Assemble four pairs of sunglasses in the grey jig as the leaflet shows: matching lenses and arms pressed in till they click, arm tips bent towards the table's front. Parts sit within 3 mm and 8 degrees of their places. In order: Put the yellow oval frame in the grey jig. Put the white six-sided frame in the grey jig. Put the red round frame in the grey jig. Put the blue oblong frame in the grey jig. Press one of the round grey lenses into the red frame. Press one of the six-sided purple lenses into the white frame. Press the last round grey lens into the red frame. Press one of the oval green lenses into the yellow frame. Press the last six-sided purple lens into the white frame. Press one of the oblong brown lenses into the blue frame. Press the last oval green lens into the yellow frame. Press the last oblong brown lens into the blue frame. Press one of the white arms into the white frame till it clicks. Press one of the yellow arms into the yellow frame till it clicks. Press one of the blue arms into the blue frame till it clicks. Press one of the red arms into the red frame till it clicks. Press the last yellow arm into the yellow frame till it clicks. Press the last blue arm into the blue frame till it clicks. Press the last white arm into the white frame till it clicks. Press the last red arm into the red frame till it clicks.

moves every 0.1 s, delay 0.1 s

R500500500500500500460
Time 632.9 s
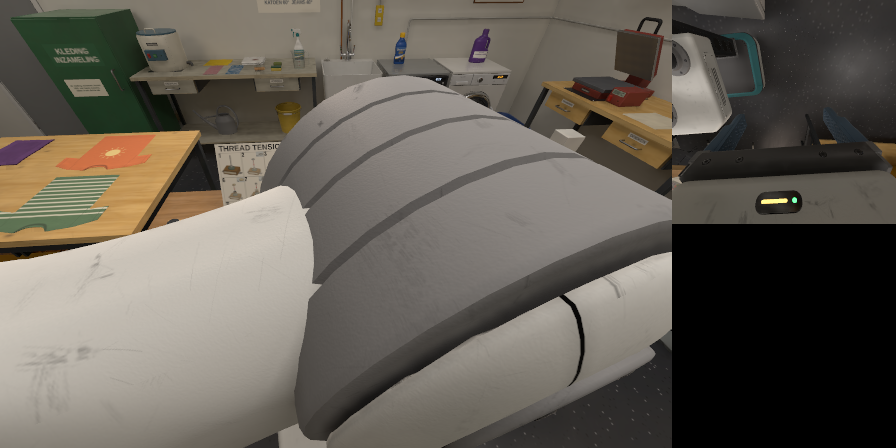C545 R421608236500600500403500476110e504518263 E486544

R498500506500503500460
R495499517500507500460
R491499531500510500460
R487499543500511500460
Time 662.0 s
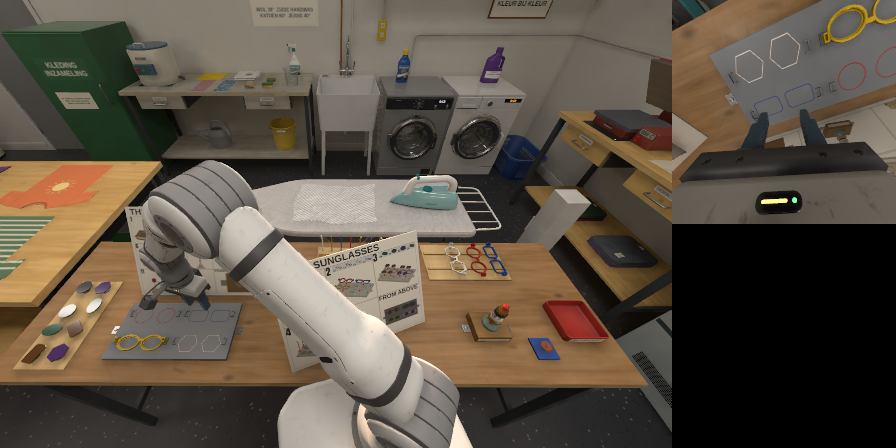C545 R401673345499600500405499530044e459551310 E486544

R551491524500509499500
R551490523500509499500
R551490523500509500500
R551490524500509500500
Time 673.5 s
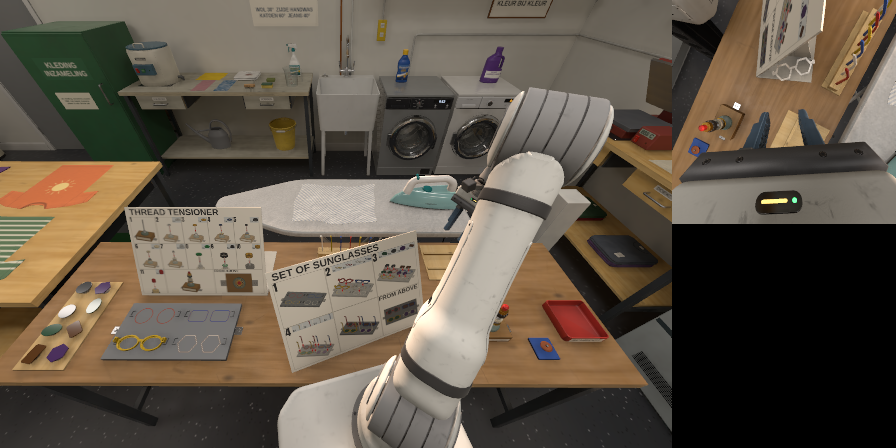C545 R582637377464591478449500586040e560537323 E486544

R491538511491497516500
R486541509491497515500
R481543506491497514500
R477544502491497513500
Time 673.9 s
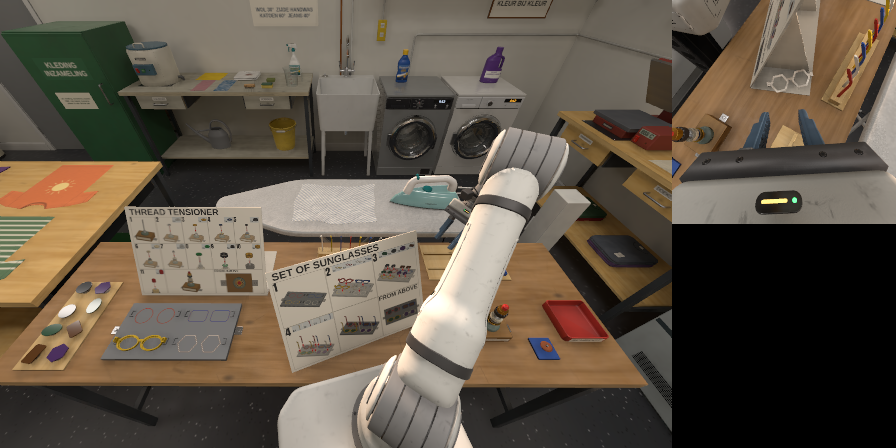C545 R580653382446576465446500584040e569556338 E486544

R473544497492498511500
R470542493494499509500
R469537490496499506500
R471531488497499504500
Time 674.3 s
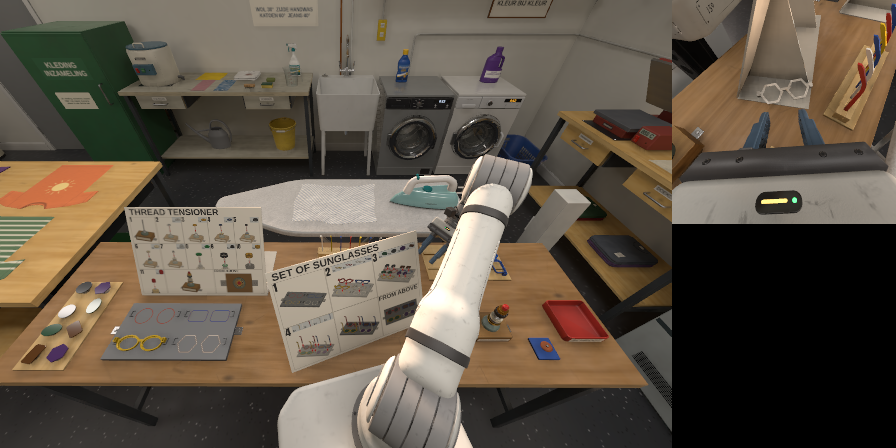C545 R569671382436562455443500582040e571573349 E486544

R476523490
R483516492499500502500
R491509495
hold
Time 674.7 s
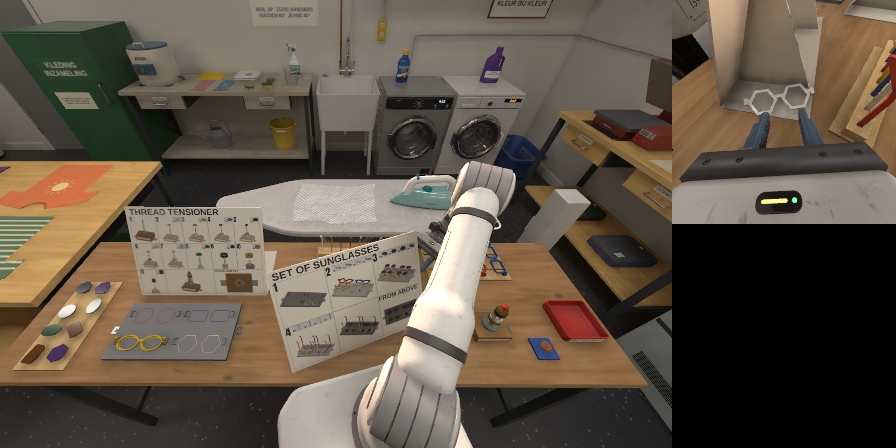C545 R559682378434557452442500581040e569578352 E486544

hold
hold
R495503495501499498504
R490508489502497497500
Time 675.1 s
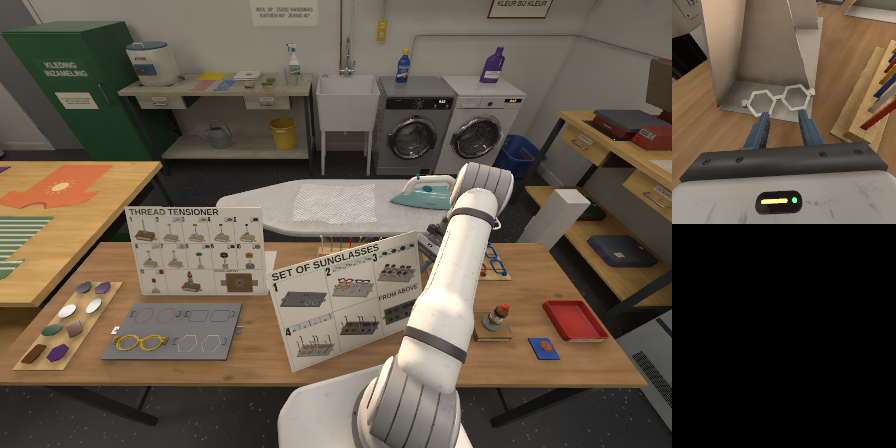C545 R558683377433557452442500581040e569578353 E486544

R485512484503495496500
R483515481504494496500
R483516482503495497500
R484515484502496498500
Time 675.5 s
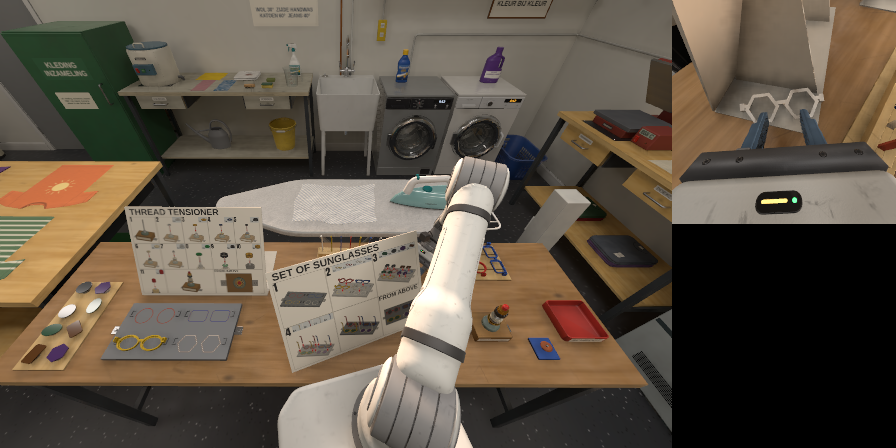C545 R552687371439562451437500578044e565575353 E486544

R489512489
R493507493
R496503497500500499500
hold
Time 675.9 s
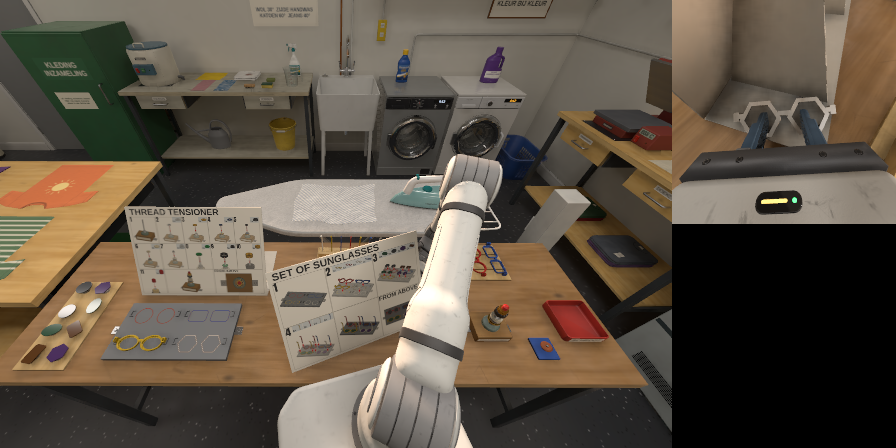C545 R547692367442564450434500575044e563574354 E486544

R500500500
hold
hold
hold
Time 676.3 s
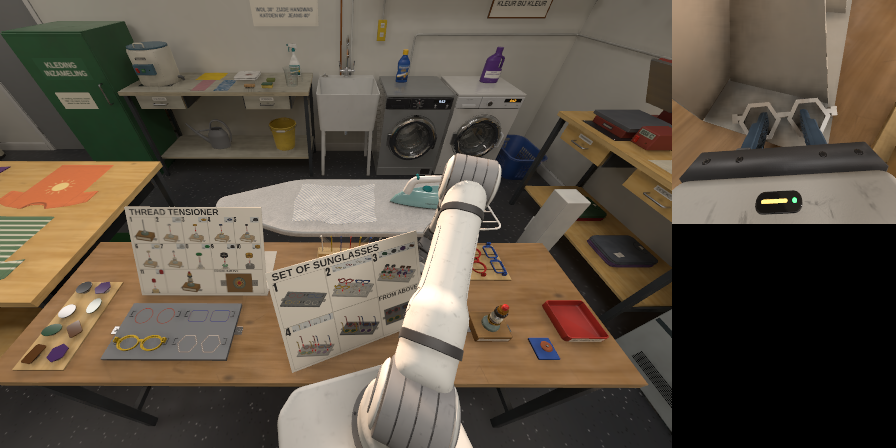C545 R547693366443564450434500575044e562574354 E486544

R500500500500500500460
R500500500500500500460
R500500500500500500460
R500499500500500500464
R500500500
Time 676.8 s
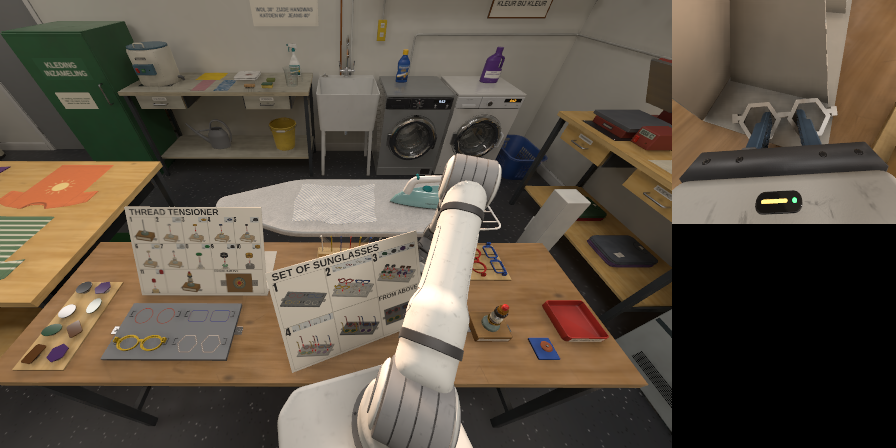C545 R547693366442564450434500575034e562574354 E486544

hold
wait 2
R506497501
R513495503
R524494506
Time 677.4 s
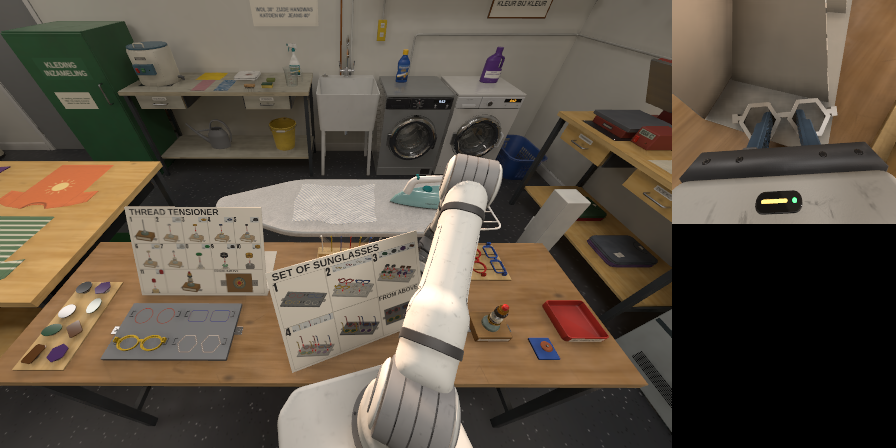C545 R549692367443565450434500575034e563574354 E486544

R532494507501499499500
R537494506502496498500
R538494503503491497500
R536495501504487497500
